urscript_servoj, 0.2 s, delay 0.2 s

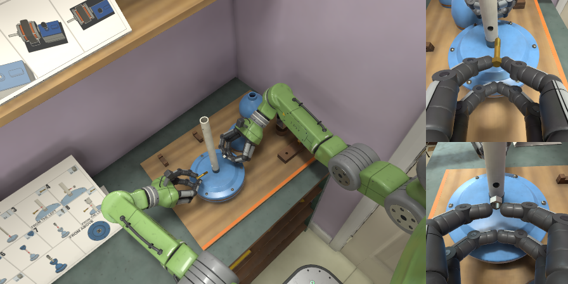R joints 8 2 52 41 101 -121 43, 560 -47 953, 4 86 -51, 100 -4 0, 7, tips 18 -12 130, 18 12 131, -18 6 131, -18 -6 131. L joints 12 6 68 16 100 -126 32, 557 90 963, -3 -83 -56, -100 8 -6, 6, tips 18 10 146, 18 -12 146, -18 -4 145, -18 5 145. Torso joints 738. Base. Camera 130 231 1786, 50 -28 -82, -63 -77 -12
servoj([0.1408, 0.0429, 0.9124, 0.7141, 1.7668, -2.1065, 0.7573]) # right
rq_move(240) # right
set_thumb([0.018, -0.012, 0.130]) # right
set_index([0.018, 0.012, 0.131]) # right
set_middle([-0.018, 0.006, 0.131]) # right
set_ring([-0.018, -0.006, 0.131]) # right
servoj([0.2055, 0.0971, 1.1826, 0.2851, 1.7447, -2.2063, 0.5664]) # left
rq_move(243) # left
set_thumb([0.018, 0.010, 0.146]) # left
set_index([0.018, -0.012, 0.146]) # left
set_middle([-0.018, -0.004, 0.145]) # left
set_ring([-0.018, 0.005, 0.145]) # left
set_torso([0.738])
set_base([0.000, 0.000, 0.0000])

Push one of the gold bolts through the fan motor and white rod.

servoj([0.1404, 0.0427, 0.9129, 0.7138, 1.7681, -2.1078, 0.7581]) # right
rq_move(255) # right
set_thumb([0.018, -0.010, 0.129]) # right
set_index([0.018, 0.008, 0.129]) # right
set_middle([-0.018, 0.002, 0.129]) # right
set_ring([-0.018, -0.002, 0.129]) # right
servoj([0.1787, 0.1177, 1.1601, 0.2739, 1.7173, -2.1504, 0.6070]) # left
rq_move(255) # left
set_thumb([0.019, -0.018, 0.129]) # left
set_index([0.019, 0.029, 0.117]) # left
set_middle([-0.018, 0.033, 0.116]) # left
set_ring([-0.018, -0.031, 0.117]) # left
set_base([0.000, 0.000, 0.0003])
